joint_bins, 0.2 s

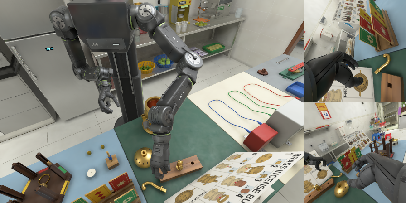R joints -4 8 -53 123 -37 -59 109, 398 80 221, 45 74 -50, 86 -52 0, 31, tips 13 18 104, 20 61 105, 5 61 105, -8 34 56, -18 32 50. L joints 47 46 -57 81 34 -51 14, 629 314 156, 12 30 -94, -95 31 -2, 31, tips 13 -18 104, 20 -61 105, 5 -61 105, -8 -34 55, -17 -33 50. Torso joints 853. Base. Camera 846 315 705, -72 -9 -69, -9 100 -4

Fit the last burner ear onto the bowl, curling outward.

128 128 128 128 128 128 128 97 128 128 128 128 128 128 128 128 128 128 128 128 128 128 128 128 128 128 129 128 128 128 97 128 128 128 128 128 128 128 128 128 128 128 128 128 128 128 128 126 133 117
